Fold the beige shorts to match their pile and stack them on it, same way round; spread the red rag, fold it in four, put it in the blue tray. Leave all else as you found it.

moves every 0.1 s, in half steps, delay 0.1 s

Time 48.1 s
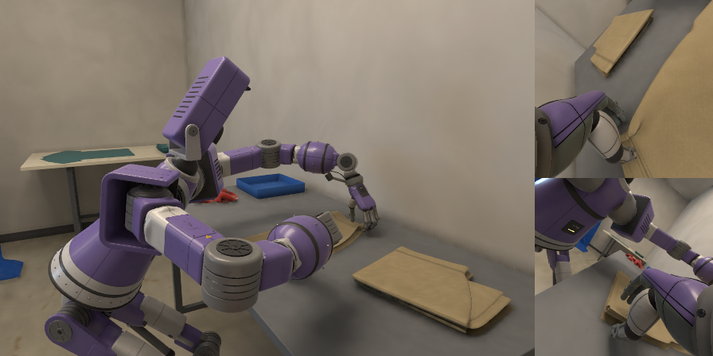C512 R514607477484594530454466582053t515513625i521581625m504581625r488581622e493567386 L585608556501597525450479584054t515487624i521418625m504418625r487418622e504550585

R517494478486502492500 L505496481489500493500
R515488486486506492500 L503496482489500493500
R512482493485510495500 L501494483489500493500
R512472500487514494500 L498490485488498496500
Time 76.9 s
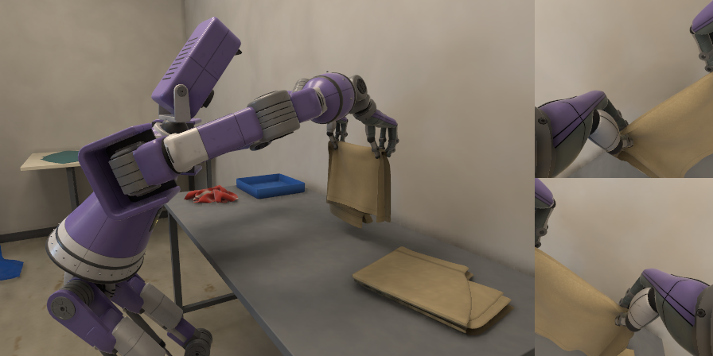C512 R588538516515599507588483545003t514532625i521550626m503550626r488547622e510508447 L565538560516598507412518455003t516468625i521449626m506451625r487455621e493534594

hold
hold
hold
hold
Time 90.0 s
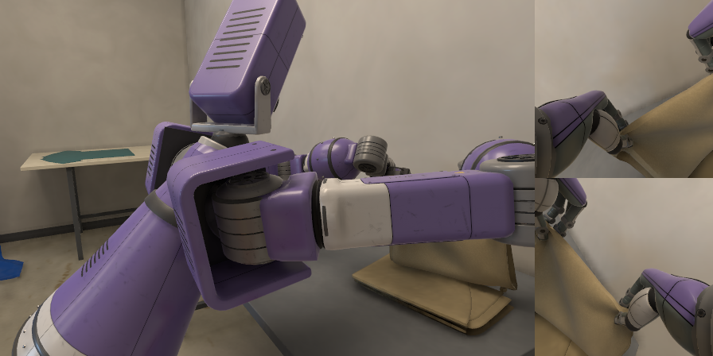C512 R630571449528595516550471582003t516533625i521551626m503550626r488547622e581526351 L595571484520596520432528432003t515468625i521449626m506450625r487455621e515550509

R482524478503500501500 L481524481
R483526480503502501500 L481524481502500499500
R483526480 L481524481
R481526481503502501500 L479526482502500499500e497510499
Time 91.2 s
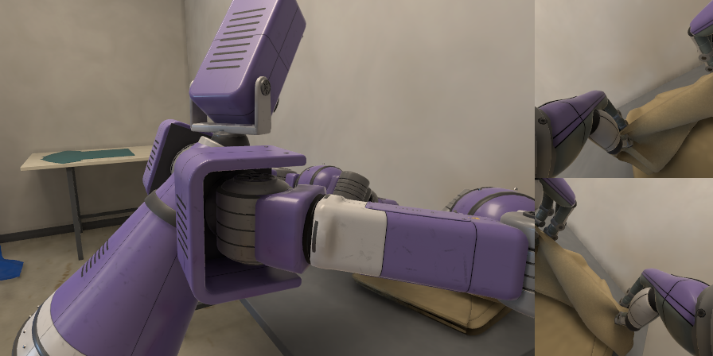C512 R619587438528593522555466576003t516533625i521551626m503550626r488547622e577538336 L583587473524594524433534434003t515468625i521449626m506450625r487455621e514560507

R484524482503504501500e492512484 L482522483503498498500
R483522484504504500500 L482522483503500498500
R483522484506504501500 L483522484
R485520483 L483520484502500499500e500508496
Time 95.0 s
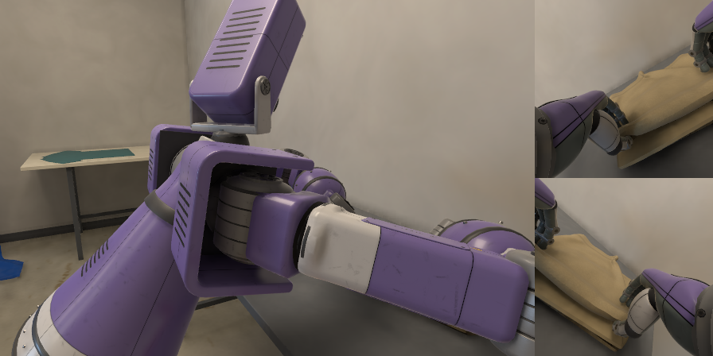C512 R606600425517597517568476569035t515522624i521572625m504572625r488573622e572545326 L571600460517597517432524431020t515467624i521431625m504433625r488435622e521547505

R486498485 L486500485498500501500m500501500r500502500e511484491
R480498479 L480498479e514480489
R477500479498500501500 L479498478498502501500e515478486
R478498480497500502500 L479498478498502504500e515478486
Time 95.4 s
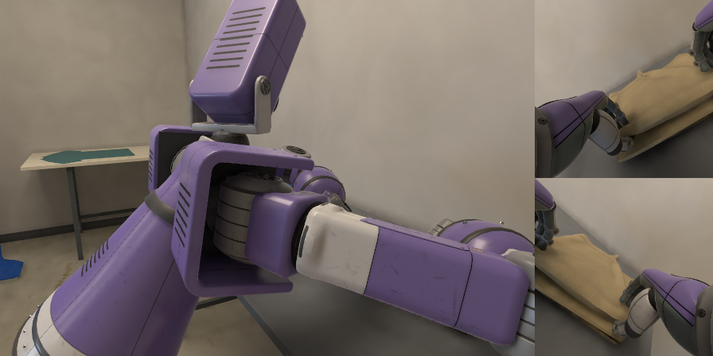C512 R603600423516597517569476569035t515522624i521572625m504572625r488573622e571544323 L568600458517597516432523431021t515468624i521431625m504434625r488437622e522544503

R480496479496500505500 L480496479e513482487
R481492481 L481494481498500504500t500501500e513478487
R484486482497500502500 L482486483497500502500t500508500i500499500m500495500r500491500e511468488
R483476484497500502500 L484476482497500502500t500510500i500497500m500494500r500490500e511456488
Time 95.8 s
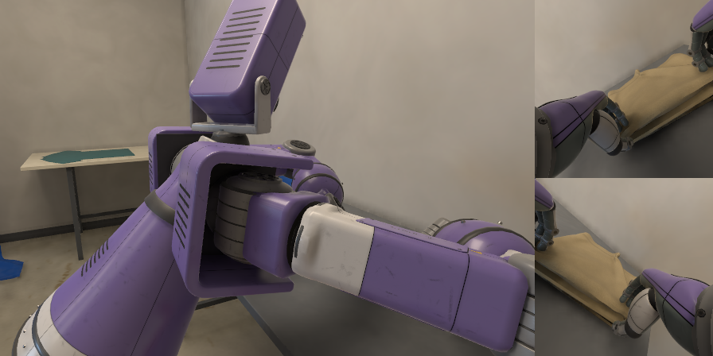C512 R600599419514598515569479569035t515522624i521572625m504572625r488573622e568543320 L564599454515598515431521431021t515469624i521431625m504434625r488438622e525540500

R486464485497500502500 L486464485498500504500e509446488
R489460490498500504500 L489460490498500504500e504442488
R494460494498500504500 L494460494498500504500e500436493
R499462498496500505500e503478501 L498462497496500505500e497438495
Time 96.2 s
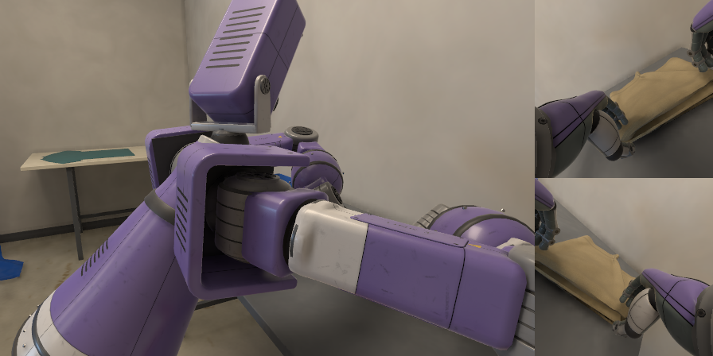C512 R596592415513598513569482570035t515522624i521572625m504572625r488573622e567539317 L561593450513598513430519431035t515478624i521428625m504428625r488428622e527529498

R500460500 L500460500e490440495
R501458502497500502500 L501458502497500502500e485436498
R501464502495500503500 L501464502496500505500e483444499
R502464503 L502462503e482456502
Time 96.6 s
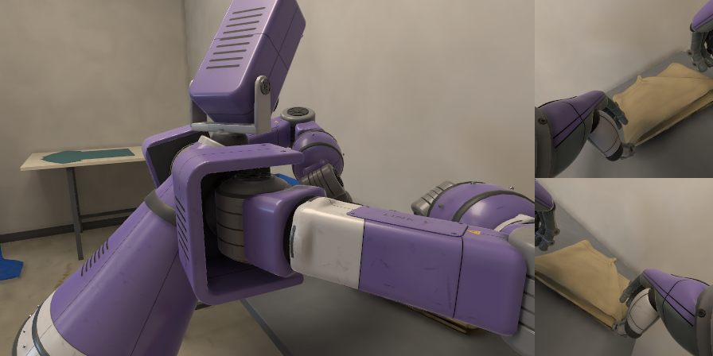C512 R596584415510599511570485570035t515522624i521572625m504572625r488573622e567535317 L561585450511599511430515430035t515478624i521428625m504428625r488428622e525517497

R504464502498500504500 L503464505498500504500e483472506
R504464502498500504500 L504464502497500502500e484480508
R505464504497500502500 L505464504497500502500e482478509
R504466507497500502500 L505466504498500504500e485484509
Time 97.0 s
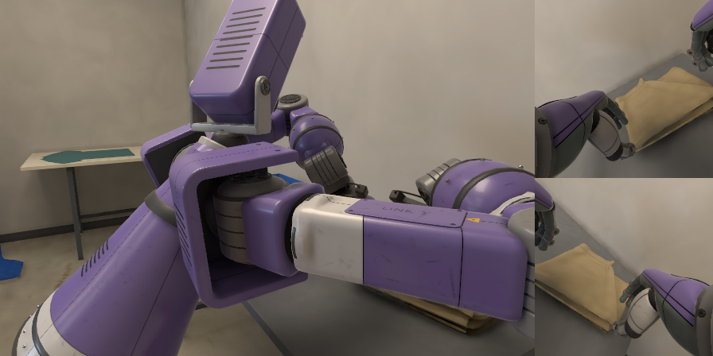C512 R596577415508599509570488570035t515522624i521572625m504572625r488573622e568532318 L561577450509599508430512430035t515478624i521428625m504428625r488428622e521509498

R506468506 L505468504e486486508
R505472504499500503500 L505472504498500501500e488488507
R505476504 L504476507498500501500e486488508
R502484503498500501500 L505484504498500501500
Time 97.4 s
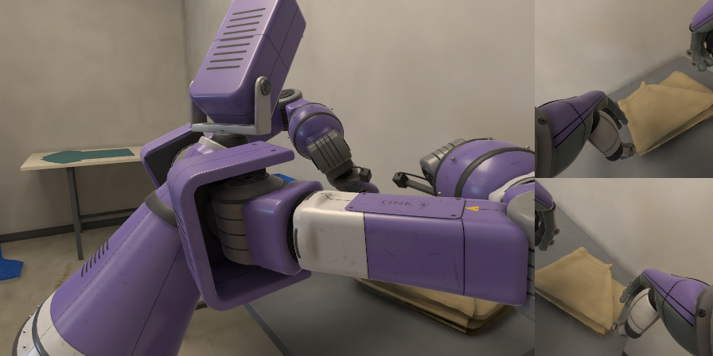C512 R597570416506600507570491570035t515522624i521572625m504572625r488573622e569529320 L562570451507600507429510430035t515478624i521428625m504428625r488428622e518506500

hold
hold
hold
R500500500
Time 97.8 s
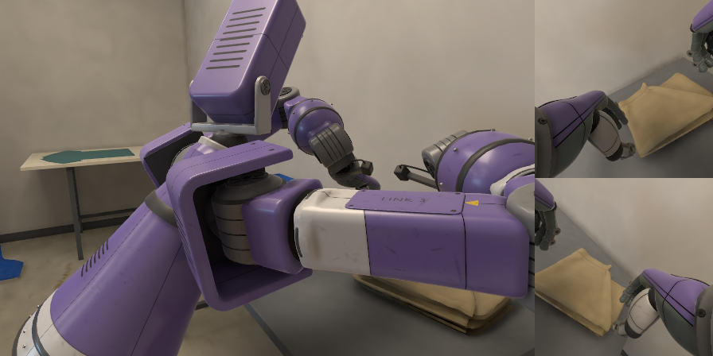C512 R597568417506600506570491570035t515522624i521572625m504572625r488573622e569528321 L562568452507600506429509430035t515478624i521428625m504428625r488428622e517505500

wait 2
B500502501
B500504501
L498500501 B500506502
B500508502
B500510503
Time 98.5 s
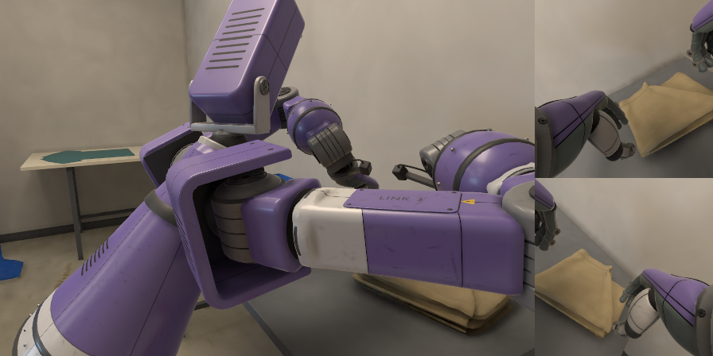C512 R597568418506600506570491571035t515522624i521572625m504572625r488573622e569528323 L562568453507600506429509430035t515478624i521428625m504428625r488428622e517505502

B499511503
B499513504
B499515504
B500517505
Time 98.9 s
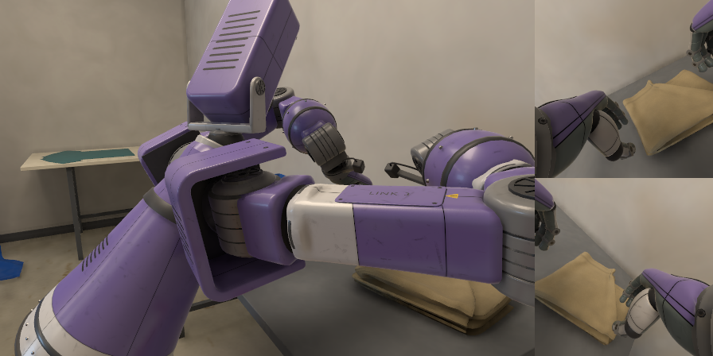C512 R595568423506600506570491571035t515522624i521572625m504572625r488573622e568528328 L560568457506600506430509429035t515478624i521428625m504428625r488428622e513505506

B500518505
B500520506
B499521506
B499523506
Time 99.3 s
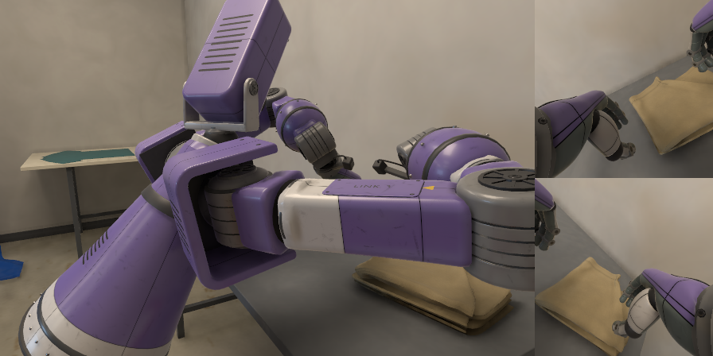C512 R592568431506600506569491572035t515522624i521572625m504572625r488573622e565528336 L556568465506600506431509428035t515478624i521428625m504428625r488428622e509505514

B499524507
B499526508
B499527508
B499529508
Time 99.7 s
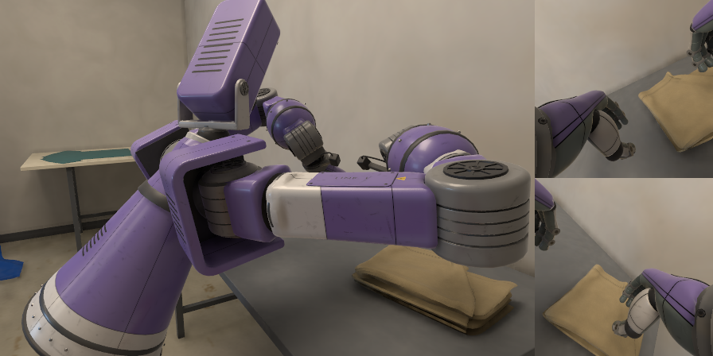C512 R586568444506600507567491574035t515522624i521572625m504572625r488573622e562528347 L549568477506600506433509427035t515478624i521428625m504428625r488428622e502505523

B499531508
B499531509
B499533509
B499534510
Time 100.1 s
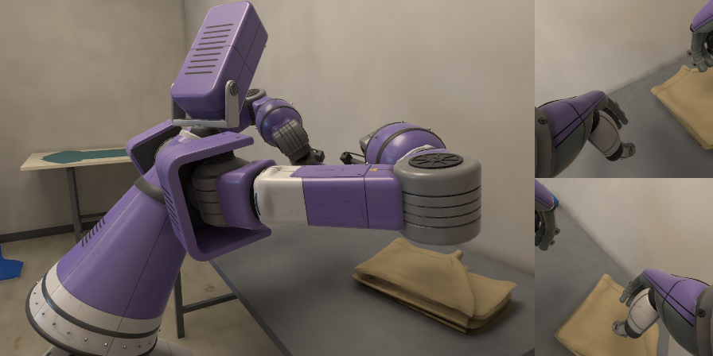C512 R579568458505600507565491575035t515522624i521572625m504572625r488573622e558528361 L542568490506600507435509425035t515478624i521428625m504428625r488428622e493505535

B498535510
B498536510
B498537510
B499538511
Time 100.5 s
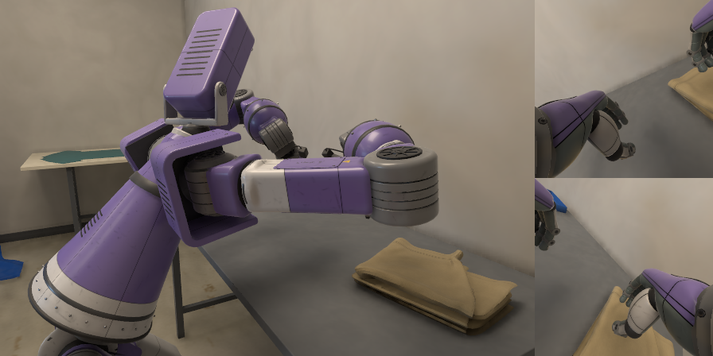C512 R572568472505600507563491577035t515522624i521572625m504572625r488573622e552528376 L534568503506600507436509423035t515478624i521428625m504428625r488428622e483505549

B499539511
B499539511
B498540511
B498541512
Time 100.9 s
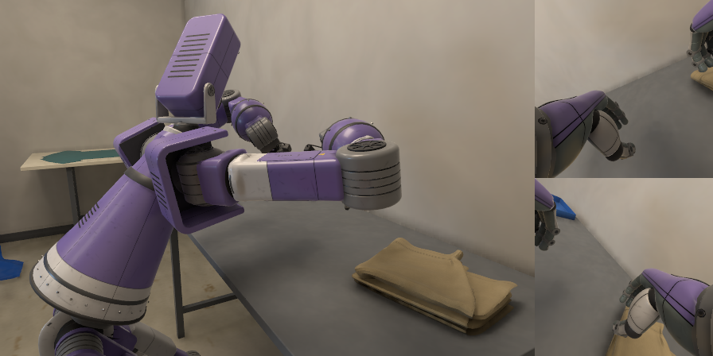C512 R561568492505600507561491579035t515522624i521572625m504572625r488573622e546528393 L522568522506600507439509421035t515478624i521428625m504428625r488428622e471505564

B498541512
B499541512
R502500499 B499542512
B498542512
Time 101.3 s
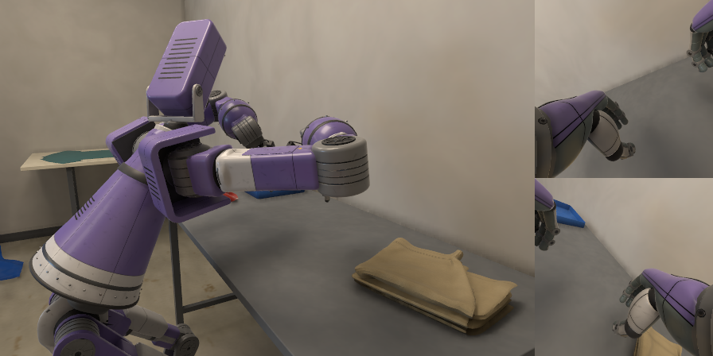C512 R551568508505600507558491581035t515522624i521572625m504572625r488573622e538528411 L511568537505600507442509419035t515478624i521428625m504428625r488428622e457505579

B498543512
B498544512
B498544512
B498543512
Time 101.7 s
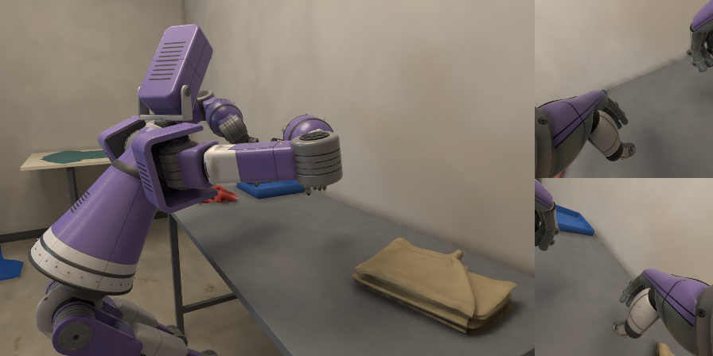C512 R538568529505600507555491583035t515522624i521572625m504572625r488573622e530528430 L497568556505600507445509417035t515478624i521428625m504428625r488428622e443505595

B498543513
B499542512
B499543512
B498542512
